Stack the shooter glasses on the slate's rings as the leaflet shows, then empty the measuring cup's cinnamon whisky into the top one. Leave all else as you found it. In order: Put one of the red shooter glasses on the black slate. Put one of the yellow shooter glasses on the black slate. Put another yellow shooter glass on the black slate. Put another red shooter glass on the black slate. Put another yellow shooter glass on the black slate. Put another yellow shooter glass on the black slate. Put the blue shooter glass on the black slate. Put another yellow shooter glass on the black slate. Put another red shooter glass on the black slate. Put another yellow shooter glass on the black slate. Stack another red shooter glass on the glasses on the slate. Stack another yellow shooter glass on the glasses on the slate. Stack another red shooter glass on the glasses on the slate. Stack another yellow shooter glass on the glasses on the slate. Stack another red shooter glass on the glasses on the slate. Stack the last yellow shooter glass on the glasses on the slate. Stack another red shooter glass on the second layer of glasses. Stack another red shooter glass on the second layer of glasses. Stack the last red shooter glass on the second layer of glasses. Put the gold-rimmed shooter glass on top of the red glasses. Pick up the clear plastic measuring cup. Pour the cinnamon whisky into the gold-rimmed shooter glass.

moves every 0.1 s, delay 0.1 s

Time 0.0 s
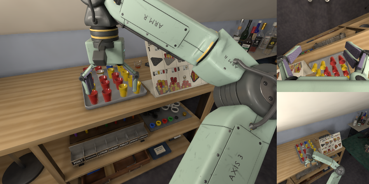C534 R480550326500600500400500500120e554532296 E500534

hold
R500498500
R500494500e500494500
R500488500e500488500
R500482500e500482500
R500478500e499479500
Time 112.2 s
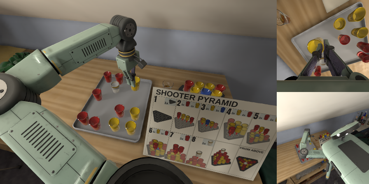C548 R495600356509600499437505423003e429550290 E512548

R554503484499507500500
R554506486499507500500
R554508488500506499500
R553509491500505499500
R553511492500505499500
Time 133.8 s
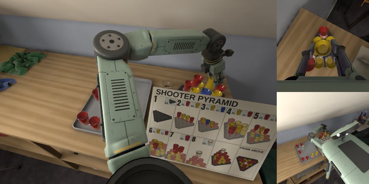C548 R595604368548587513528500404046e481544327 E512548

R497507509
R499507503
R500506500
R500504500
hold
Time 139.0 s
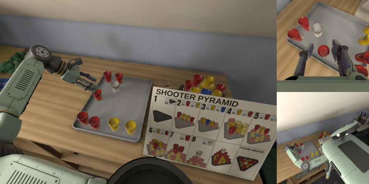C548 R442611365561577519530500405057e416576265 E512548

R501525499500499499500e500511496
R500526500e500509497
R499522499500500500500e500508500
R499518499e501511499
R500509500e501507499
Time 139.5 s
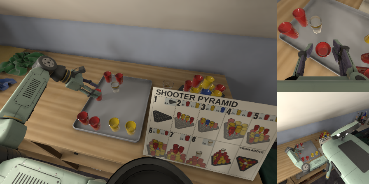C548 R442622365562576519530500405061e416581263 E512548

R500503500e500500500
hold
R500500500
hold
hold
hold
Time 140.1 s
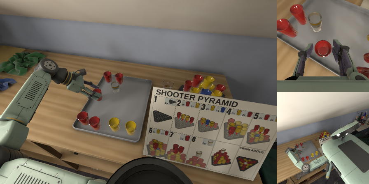C548 R442625365561577519530500405061e416582263 E512548

hold
hold
R500499499500500500479
hold
R500500500
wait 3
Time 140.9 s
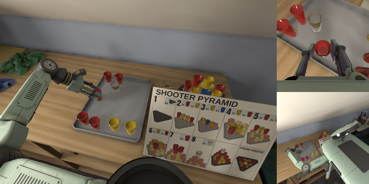C548 R442625365561577519530500405047e416582263 E512548

hold
R500500500500500500492
R500495500
R500486500
R502475500
R505465500
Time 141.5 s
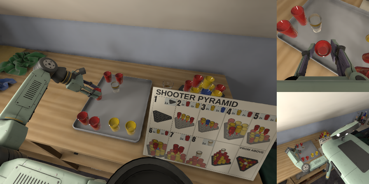C548 R442624364561576519530500405046e416581263 E512548

R517465499500502500500
R535473497500507500500
R549484496500509500500
R556490496500509499500
R555493496500507499500
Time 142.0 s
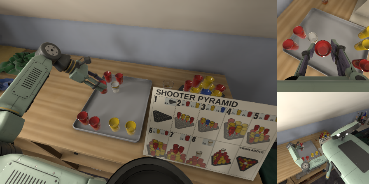C548 R456608364562577515523500403046e416574265 E512548

R556494496500505499500
R557494495e503494512
R556494495500502499500e503492510
R555494496
R556494496500500500500
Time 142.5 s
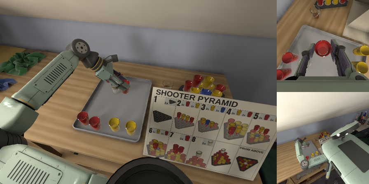C548 R485605361563577510515500401046e417572271 E512548

R556494496500498500500
R555495496
R555495496500498499500
R555496496500497499500
R556496496501497500500
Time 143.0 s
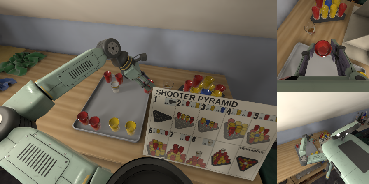C548 R515602359563577510517499401046e422566281 E512548

R556496496501497500500
R556496497500497499500
R555496497500497499500
R556497498500497500500
R556497498e533474531
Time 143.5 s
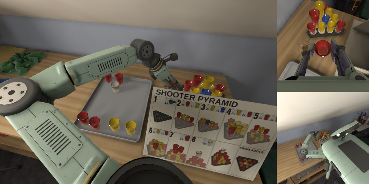C548 R541601357563577513521499402046e432557297 E512548

R557497498501498499500e537474530
R556498499501497499500e540478529
R556499500
R556500502500498500500
R557500503
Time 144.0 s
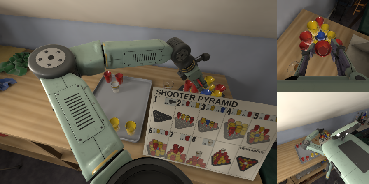C548 R574600356562577516525500403046e452545313 E512548

R556501505501498500500e548503527
R551502508e544513525
R546505511e542510520
R537506512e536506514
R528505512
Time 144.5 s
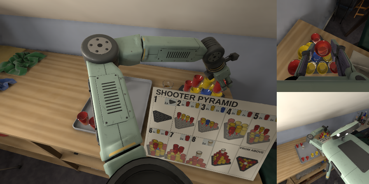C548 R601601358562577517527499404047e476546326 E512548

R516504510
R507502506
hold
hold
hold
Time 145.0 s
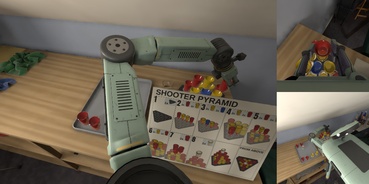C548 R610603362562577517527500404047e485548329 E512548

hold
hold
R499499501
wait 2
R500500500
hold
R500501501
R498503507
R496505513
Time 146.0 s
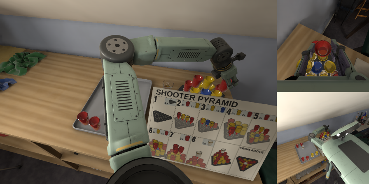C548 R609603363562577518527500404046e484548329 E512548

R495508517
R495510516500499500500
R497510510
R499508503
R499505500
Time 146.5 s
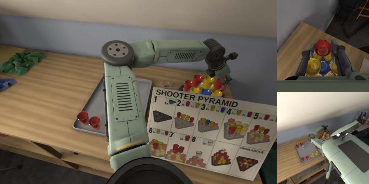C548 R607607369562577518528500404046e484553330 E512548

R500504500
R500502500
hold
hold
R500502500500500500510
